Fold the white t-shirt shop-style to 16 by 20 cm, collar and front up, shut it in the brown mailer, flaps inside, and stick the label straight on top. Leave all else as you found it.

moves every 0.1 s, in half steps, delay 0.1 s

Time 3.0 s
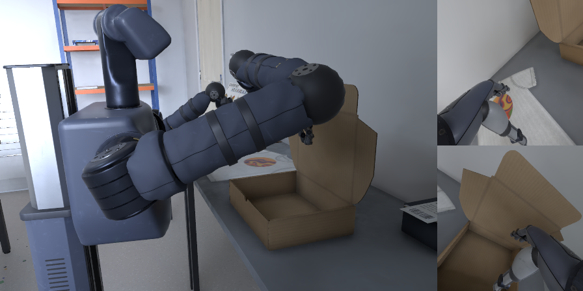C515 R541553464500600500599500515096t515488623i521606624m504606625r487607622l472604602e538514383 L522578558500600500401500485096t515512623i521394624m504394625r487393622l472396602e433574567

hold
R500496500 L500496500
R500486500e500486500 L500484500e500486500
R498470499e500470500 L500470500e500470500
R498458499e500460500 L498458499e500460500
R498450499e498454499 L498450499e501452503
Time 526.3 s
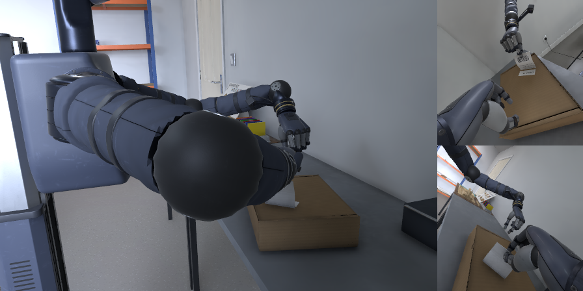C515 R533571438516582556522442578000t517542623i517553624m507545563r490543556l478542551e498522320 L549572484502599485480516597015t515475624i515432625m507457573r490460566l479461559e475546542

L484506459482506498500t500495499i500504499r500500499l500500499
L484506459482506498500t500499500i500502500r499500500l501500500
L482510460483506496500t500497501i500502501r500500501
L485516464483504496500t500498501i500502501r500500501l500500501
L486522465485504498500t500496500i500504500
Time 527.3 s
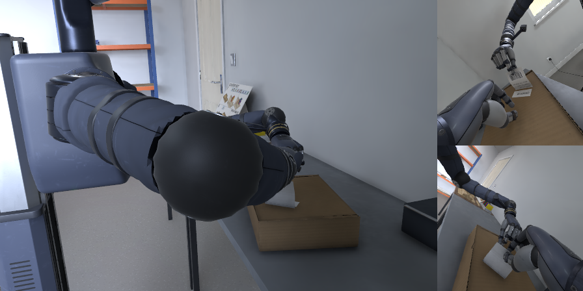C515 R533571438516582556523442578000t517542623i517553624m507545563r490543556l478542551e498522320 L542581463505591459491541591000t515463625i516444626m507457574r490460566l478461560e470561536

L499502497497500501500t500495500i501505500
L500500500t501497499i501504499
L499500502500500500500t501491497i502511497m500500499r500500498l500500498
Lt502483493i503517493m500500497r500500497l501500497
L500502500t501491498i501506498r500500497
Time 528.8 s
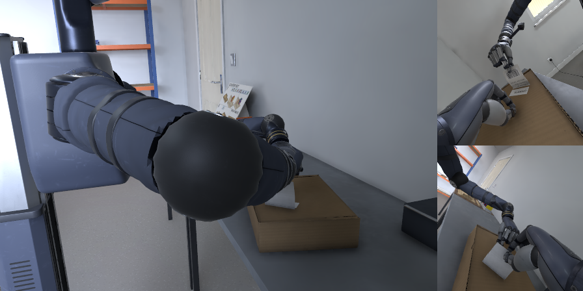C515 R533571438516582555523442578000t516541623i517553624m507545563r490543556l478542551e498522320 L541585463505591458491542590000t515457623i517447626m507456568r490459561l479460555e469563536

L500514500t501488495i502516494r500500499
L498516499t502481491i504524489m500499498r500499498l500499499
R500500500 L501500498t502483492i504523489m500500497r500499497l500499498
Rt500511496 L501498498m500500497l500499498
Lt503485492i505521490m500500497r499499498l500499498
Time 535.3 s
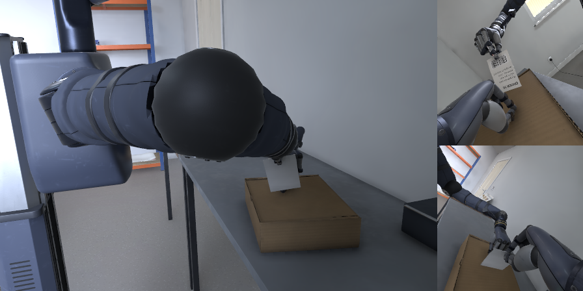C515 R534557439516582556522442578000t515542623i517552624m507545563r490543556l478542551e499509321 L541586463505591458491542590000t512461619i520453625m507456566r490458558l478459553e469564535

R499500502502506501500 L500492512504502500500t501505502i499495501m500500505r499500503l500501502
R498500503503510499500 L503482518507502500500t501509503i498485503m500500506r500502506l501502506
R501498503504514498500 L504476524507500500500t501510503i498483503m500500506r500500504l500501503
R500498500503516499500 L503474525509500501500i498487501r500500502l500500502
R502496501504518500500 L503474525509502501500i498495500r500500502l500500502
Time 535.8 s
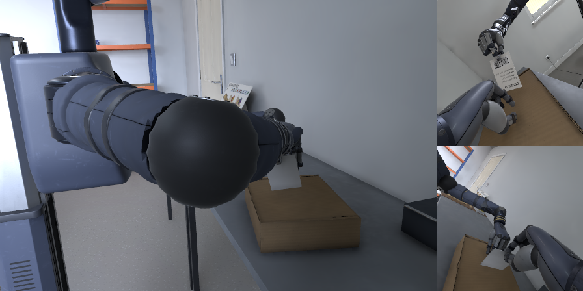C515 R534557440522580555530441574000t515542623i517552624m507545563r490543556l478542551e497520319 L542581469504593464491537593009t514471623i518437627m507456574r490459563l479460557e470560538

R502498504506518499500 L505478522509502501500t501502501i498498499r500501503
R505500508506520499500 L509484520509502501500t501502501i498498499r500500502
R505500510506522499500 L511488516509502501500r500501501l500500501
R507502512507524497500 L512490515507502500500i499498500
R504502512508524498500 L511492516509502501500
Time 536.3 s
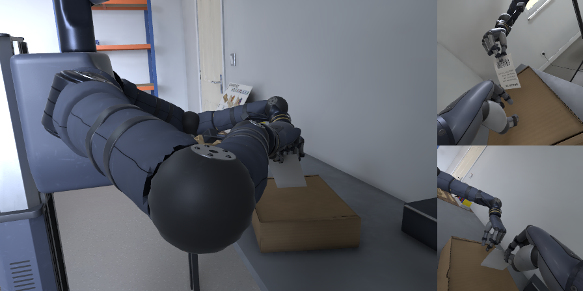C515 R536557442534577554544436564000t515542623i517552624m507545563r490543556l478542551e497532320 L544577474503596471493529595014t515473624i516433626m507456574r490460566l478461559e473554539

R504502512507524500500 L511490516509500501500t500501500i499498500
R504500512506522499500 L512490515509500501500
R505502510506522499500 L514492516509502501500t500502501i500497500
R505502510506524499500 L513492517509502501500
R504502512506524499500 L511490516509502501500t500502500i500497500
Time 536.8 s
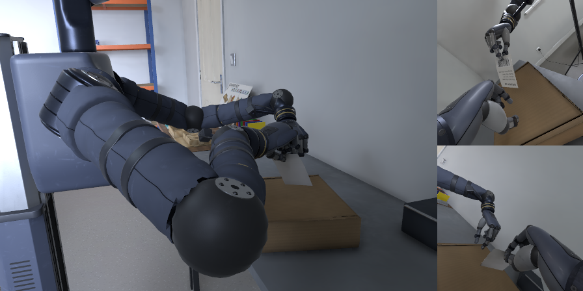C515 R538557444546574550556433548000t515542623i517552624m507545563r490543556l478542551e501542327 L548575479502598480494521598017t514475624i515430626m507456574r490460566l478461559e477549538

R506502513506524499500 L512490515507502500500
R506502513506522499500 L512490515507502500500
R504502512506522499500t504510496i501492497 L510492514509500501500t501502500i500498500
R504504512506524499500 L510494514509500501500t501502500
R506506513506524499500 L511496512507502500500
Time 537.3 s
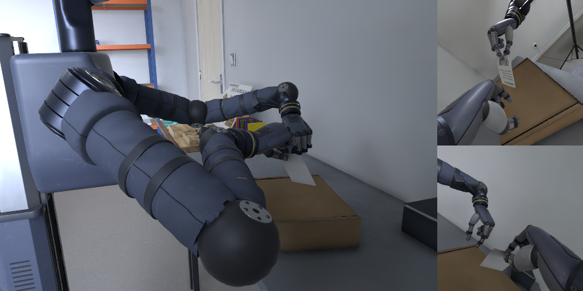C515 R540558447557570543564430530000t516542623i517553624m507545563r490543556l478542551e506553339 L551572483501599487495513599021t515478624i515427626m507456574r490460566l478461559e480544537

R506508513506524499500 L509496508504502500500t500502501i500499500
R506508513506524499500 L510496506504500500500
R506508513506522499500 L510496506504500500500t500501500
R506508513506522499500 L508498505504502500500
R506510513506524499500 L510498506507502500500i500500499
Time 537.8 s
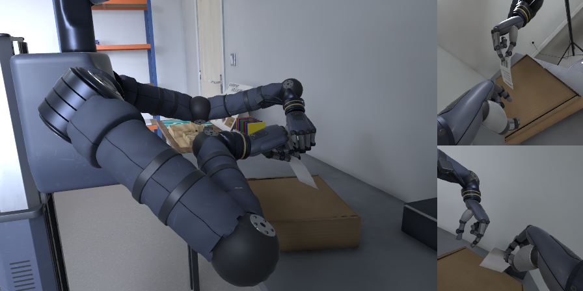C515 R542560451566568533568428512000t516542623i517553624m507545563r490543556l478542551e508564354 L554572485500600491496509600023t515479624i515426626m507456574r490460566l478461559e483541535

R506508513506524499500 L509498508507500500500t500501500
R506508513506522499500 L510498506504500500500i500499500
R506508513506522499500e500520552 L508496505504500500500
R508508514506524499500e501516555 L508496505504500500500t500501500
R508508514506524499500 L509498508504502500500
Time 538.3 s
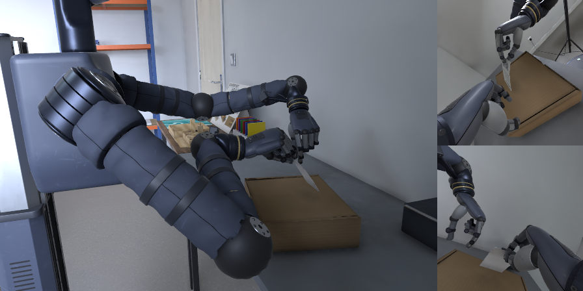C515 R544562454573565521568427492000t516542623i517553624m507545563r490543556l478542551e508570369 L556571488500600497496503600025t515480624i515425626m507456574r490460566l478461559e485538533

R506508513506522499500e488526552 L509498508506502499500t500501500
R505506510506520499500e481528545 L508498505506500499500
R505506508504516500500e482524536 L508498503
Re490512520 L503498502502500501500
R502502501500502500500
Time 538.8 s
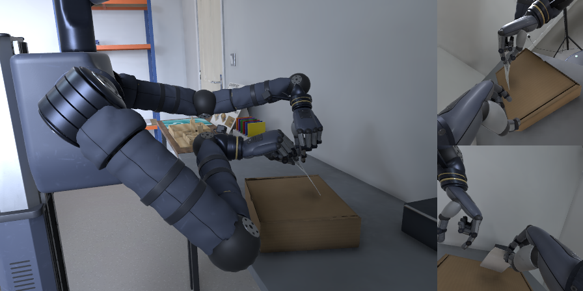C515 R546564456575565512566428478000t516542623i517553624m507545563r490543556l478542551e504576379 L558571489500600500497500600025t515481624i515425626m507456574r490460566l478461559e487536531

hold
hold
R498500503497498498500e494504501
R497500505495498497500e489510502
R497502505492498497500e488510504
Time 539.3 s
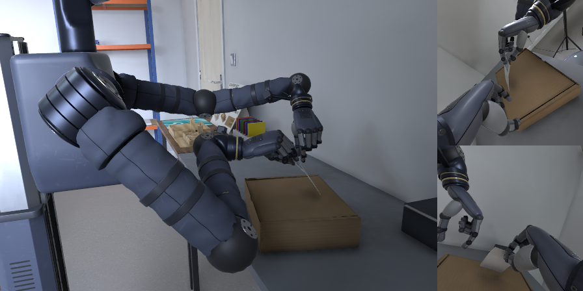C515 R546564457576564511565426480000t516542623i517553624m507545563r490543556l478542551e503577380 L558571489500600500497500600025t515481624i515425626m507456574r490460566l478461559e487536531

R497502505492496497500
R496502507492496497500e489510502
R497502505494498498500e486514503
R498502503497498498500e492508502
hold
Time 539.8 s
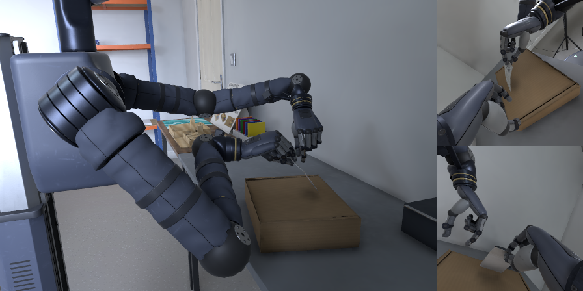C515 R545564458577563509564424487000t516542623i517553624m507545563r490543556l478542551e500580380 L558571489500600500497500600025t515481624i515425626m507456574r490460566l478461559e487536531

hold
hold
R498504499
R498508499
R498510499
R498512499
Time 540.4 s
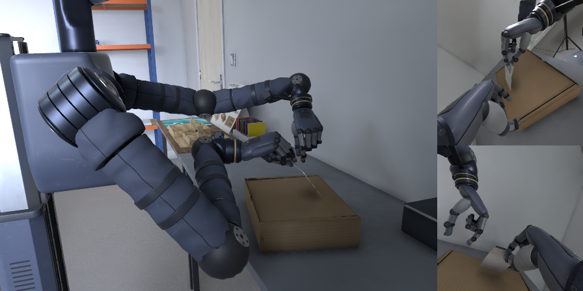C515 R545566458577563510564424487000t516542623i517553624m507545563r490543556l478542551e500580380 L558571489500600500497500600025t515481624i515425626m507456574r490460566l478461559e487536531

R494514498499500502500
R488514500
R488512500
R489512498e483514501
R489512498501500503500e476518501
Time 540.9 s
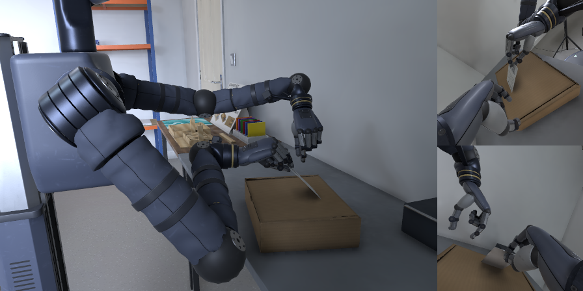C515 R543569458577563509564424487000t516542623i517553624m507545563r490543556l478542551e497583379 L558571489500600500497500600025t515481624i515425626m507456574r490460566l478461559e487536531

R491512499e477516502
R491512499
R491514499499500502500
R491512499
R491514499501500503500
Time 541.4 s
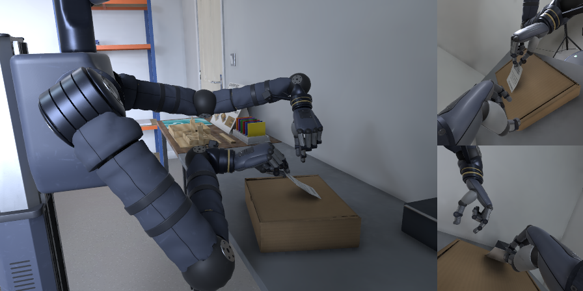C515 R540573457575565509566426487000t516542623i517553624m507545563r490543556l478542551e493585379 L558571489500600500497500600025t515481624i515425626m507456574r490460566l478461559e487536531

R492514497
R494514498499500502500
R494514498499500502500
R493516500501500503500
R493516500
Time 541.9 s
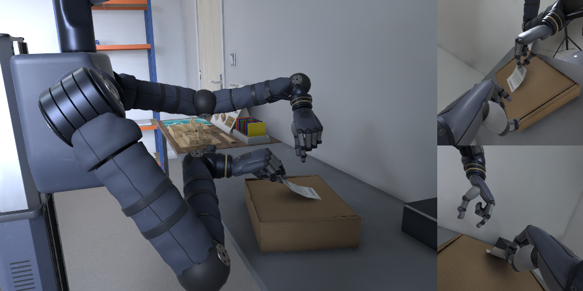C515 R538577457574566509567427487000t516542623i517553624m507545563r490543556l478542551e490587378 L558571489500600500497500600025t515481624i515425626m507456574r490460566l478461559e487536531

R494514498499500502500
R497510498
R498508499501500503500
hold
hold
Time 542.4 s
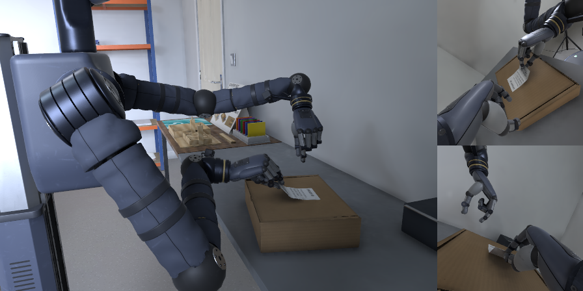C515 R537580457573568509569428487000t516542623i517553624m507545563r490543556l478542551e489588377 L558571489500600500497500600025t515481624i515425626m507456574r490460566l478461559e487536531

hold
L500502488
L501504477t500499500i500501500
R498500499 L501508465
L502510459i500502500
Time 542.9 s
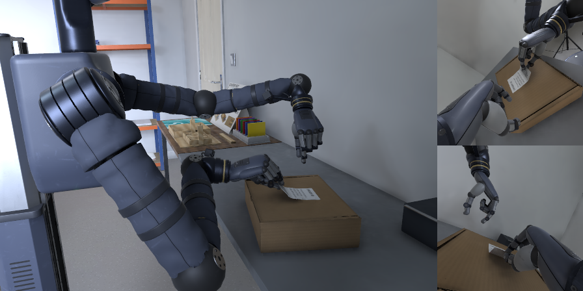C515 R537580457573568509569428487000t516542623i517553624m507545563r490543556l478542551e489588377 L558571486500600500497500600025t515481624i515426626m507456574r490460566l478461559e487537529

L501510458500498500500t500499500e506502487
R500500500 L501508458
L501508458t500494499i500506499m500500499r500500499
L502510456t500497500i500502500m499500500r500499500
L502510456t500494499i500507499m500500499r500500499
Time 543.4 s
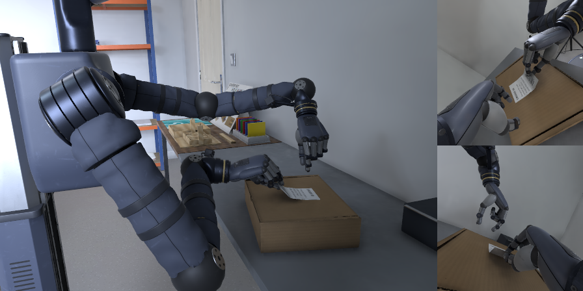C515 R537580457573568509569428487000t516542623i517553624m507545563r490543556l478542551e489587377 L559574474499600500496500600019t515477624i515430625m507456574r490460566l478461559e489538524

L501510458499498497500t500500501i500499500m500500501r500500501
L500512460
L499516461500498500500
L496522462
Rt503509497i501491496 L493526467
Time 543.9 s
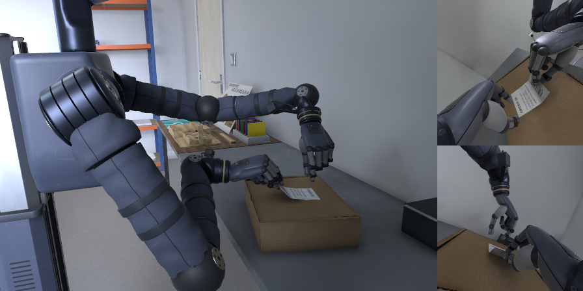C515 R537580457573568509569428487000t516542623i517553624m507545563r490543556l478542551e489587377 L559578463500600500495500600018t515476625i515430625m506456575r490460567l478461559e491541518

L494524475
L495518482
L496510491
hold
hold
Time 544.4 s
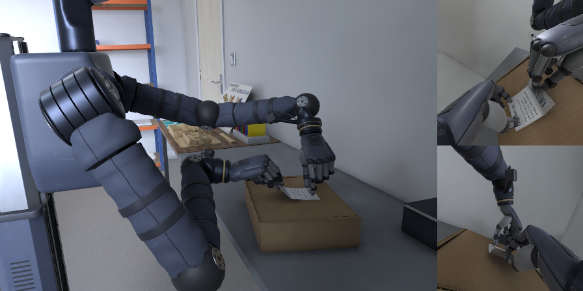C515 R537580457573568509569428487000t516542623i517552624m507545563r490543556l478542551e489587377 L558583457500600500495500600018t515476625i515430625m506456575r490460567l478461559e490544517

L500498500
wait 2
L500502500
L500508500
L498512499
L498512499
L500512500
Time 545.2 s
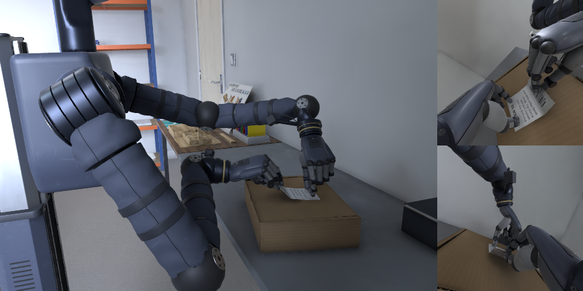C515 R537580457573568509569428487000t516542623i517552624m507545563r490543556l478542551e489587377 L558584457500600500495500600018t515476625i515430625m506456575r490460567l478461559e490544517

L500512500
Lt500500499
L501512503
L501514503i499500500
Lt500498500r500500499
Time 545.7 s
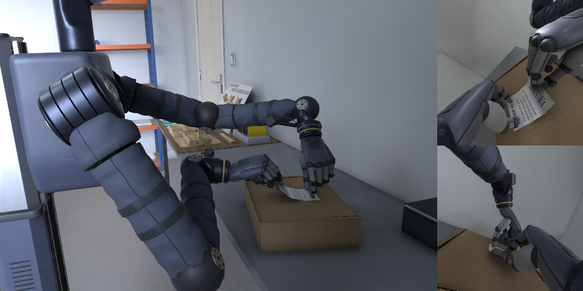C515 R537580457573568509569428487000t516542623i517552624m507545563r490543556l478542551e489587377 L558585457501600500495500600019t515477624i516430625m506456575r490460567l478461559e490545516

Lt501491499i501507499m500500498r500500498l501500499
Lt502484497i502514497m500500497r500500497l501500497
Lt502479495i503519495m500500497r500500497
Lt501486497i501509498m500500497r500500497l500500497
Lt499511502i498486503m500500502r500500502l500500502
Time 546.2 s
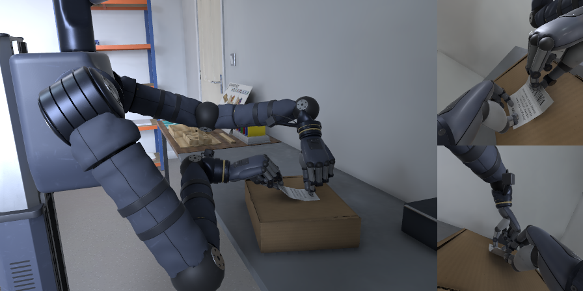C515 R537580457573568509569428487000t516542623i517552624m507545563r490543556l478542551e489587377 L558585458500600500495500600000t516462621i518446621m507456571r490460563l479460557e490545516

L499508497t498520504m500500502r500500502l500500502
L500510500t498522504i497483504m500500502r500500502
L501514503t498518503i498487503m500500501r500500502l500500501
L500516504t498514502i498489502
Li498489501l500500501
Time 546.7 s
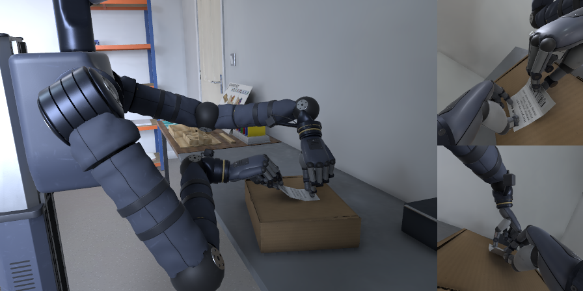C515 R536580457573568509568428487000t516542624i517552624m507545563r490543556l478542551e489587377 L558585457501600500495500600018t515477624i515433625m507456574r490460566l479461559e490545516

hold
hold
Lt500507501
Rt501505498i501496498
R504500500t501500500i500499500 Lt500506501i500497501
R507500500t500498500i500501500 L501516506t500505500
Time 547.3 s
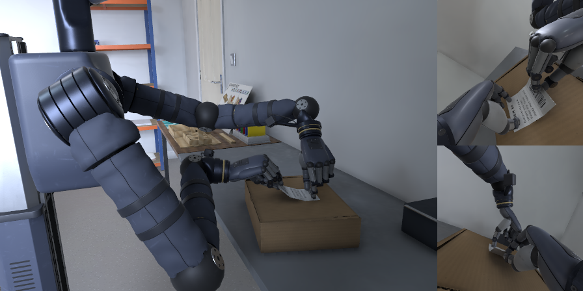C515 R536580457573568509568428487000t516541623i517553624m507545563r490543556l478542551e489587377 L557585457501600500495500600024t515480625i514426626m507456574r490460566l479461559e490545516

R509500501t500497500i499503500 Lt500504500i500499500
Rt500496500i499504500 Li500501500
R506500502t500490500i499509501m500500502r500499502l500499501 Lt500501500
Rt499486500i499510501m500500504r500496504l501498505 Lt500499500i500502500
Rt499486500i499509501m500497506r500499505l500499504 Lt500498500i501503500
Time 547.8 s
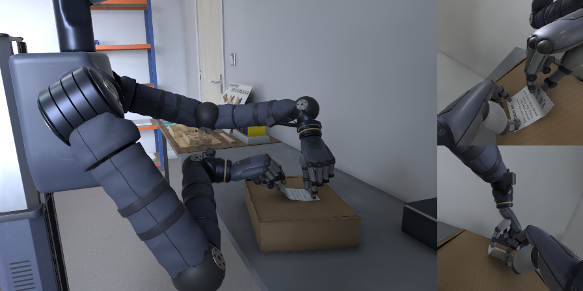C515 R538580457573568509568428487004t515533624i516560624m507545564r490542557l478541551e489587377 L557585457501600500495500600026t515482625i514426626m507456574r490460566l479461559e490545516

Rt500489501m499500505r500499503l501498504 Lt500497500i501504500
Ri500503500m499501504r500501504l501499504 Lt500496500
Rm500501504l501499504 Lt500495500i501506499
Rt502500500i500501500m500500502r500501503 Lt500494500
Rt502502500m500500502r500500502 Lt500493499i501507499
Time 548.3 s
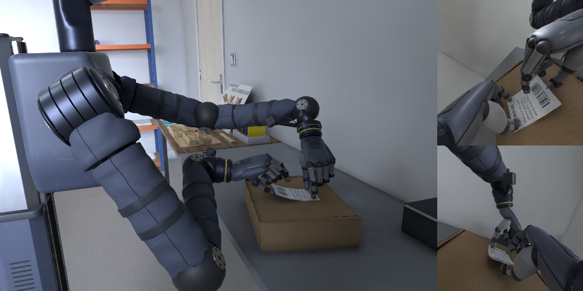C515 R538580457573568509568428487021t514520624i515568625m506544572r490541564l479539558e490587377 L558585457501600500495500600023t515481625i515428626m507456574r490460566l479461559e490545516

Rt502503500m500500502l500500501 L501514503i500503500
Rt502503500r500499501 Lt500494499i499500500
Rt502503500 Lt500494499
Rt502503500r500499501
Li499498500
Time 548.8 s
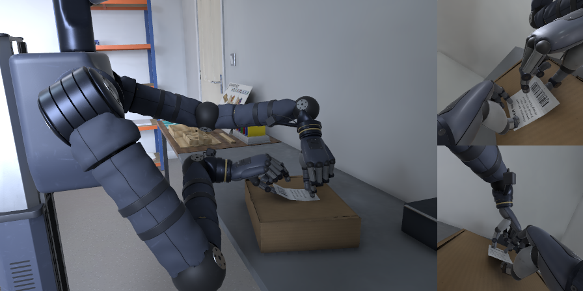C515 R538580457573568509569428487017t515524624i515568625m506544574r490541566l479539560e490587377 L557585457501600500495500600018t515476624i515432625m507456574r490460566l479461559e490545516

R500502500t502502500
R497502501
R494500501 L500514500i500498501
R494500501
Rt500499500
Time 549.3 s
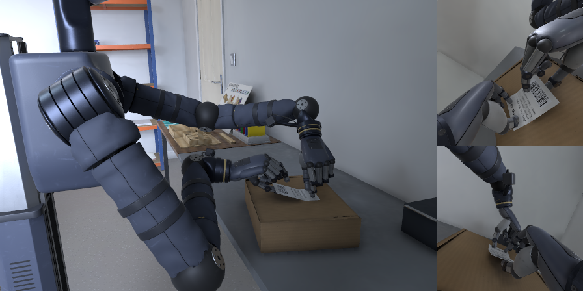C515 R537580457573568510569428487015t516527624i515568625m506544574r490540566l479539560e489587378 L557585457501600500495500600017t515476624i515432625m507456574r490460566l479461559e490545516

Rt499499500 Li499497501
Li499496501
Rt499500500 Lt501499501
Li499495501
hold
Lt501501500i500495501
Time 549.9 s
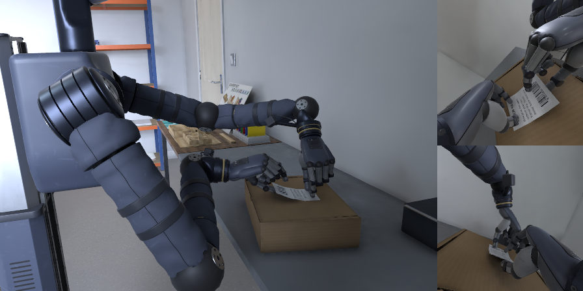C515 R536580457573568509569428487015t515526624i515568625m506544574r490540566l479539560e489587378 L558585457501600500495500600015t515474624i515432625m507456574r490460566l479461559e490545516

Lt501502500
hold
Lt500502500i499494500
R503502499 Lt500503500
Li499493501
R503502499
Lt500504501
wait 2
R500500500 Lt500504501
R496500500 L501516503
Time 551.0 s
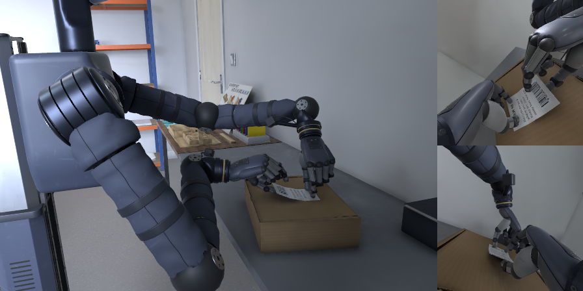C515 R537580457573568509568428487015t515526624i515568625m506544574r490540566l479539560e489587377 L558585457501600500495501600017t515475624i515430625m507456574r490460566l479461559e490545516

R493502500 Lt500505501i499494501
R493502500
hold
R500502500 Lt500506501
hold
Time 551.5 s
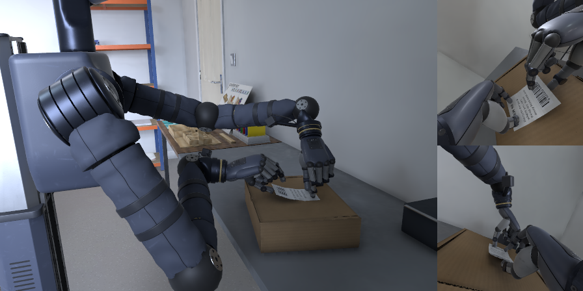C515 R535580457573568509568428487015t515526624i515568625m506544574r490540566l479539560e488588378 L558585457501600500495500600017t515475624i515430625m507456574r490460566l479461559e490545516

hold
Li499494501
Lt500507501
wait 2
R498500499
R491500499
R488502500e479512503
